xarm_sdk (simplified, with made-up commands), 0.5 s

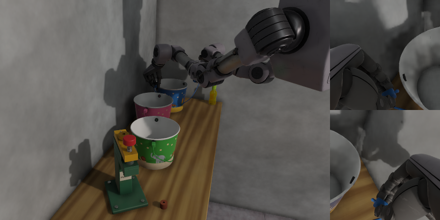R 713 -138 159, 3 15 -99, 98 -18 0, 7, tips 15 35 124, 21 57 126, 5 57 125, -12 43 56, -28 40 51. L 723 131 167, -5 -21 -98, -97 -21 9, 8, tips 15 -33 124, 21 -56 126, 5 -56 125, -12 -43 56, -28 -40 51. Base. Camera -403 863 627, 74 -53 -41, -56 -83 4
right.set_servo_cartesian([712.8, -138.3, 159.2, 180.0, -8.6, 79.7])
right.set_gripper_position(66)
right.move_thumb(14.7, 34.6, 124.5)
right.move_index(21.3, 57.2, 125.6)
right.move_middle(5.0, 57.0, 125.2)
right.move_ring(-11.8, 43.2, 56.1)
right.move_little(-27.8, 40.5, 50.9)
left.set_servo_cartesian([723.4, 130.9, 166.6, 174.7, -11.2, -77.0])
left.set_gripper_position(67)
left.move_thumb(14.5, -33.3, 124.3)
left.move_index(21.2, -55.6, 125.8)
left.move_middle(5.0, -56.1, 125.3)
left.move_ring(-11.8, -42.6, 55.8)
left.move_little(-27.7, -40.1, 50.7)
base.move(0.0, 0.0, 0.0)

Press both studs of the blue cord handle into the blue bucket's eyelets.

right.set_servo_cartesian([746.0, -115.6, 140.0, 178.6, -9.1, 80.0])
right.set_gripper_position(0)
right.move_thumb(19.8, 69.5, 107.5)
right.move_index(19.4, 36.6, 116.5)
right.move_middle(5.0, 40.4, 116.7)
right.move_ring(-11.7, 43.2, 56.1)
right.move_little(-27.6, 40.6, 50.9)
left.set_servo_cartesian([758.2, 135.5, 137.9, 181.0, -10.5, -80.6])
left.set_gripper_position(0)
left.move_thumb(19.6, -69.5, 106.5)
left.move_index(19.1, -35.3, 116.6)
left.move_middle(5.0, -39.0, 116.1)
left.move_ring(-11.6, -42.7, 55.7)
left.move_little(-27.4, -39.7, 50.9)
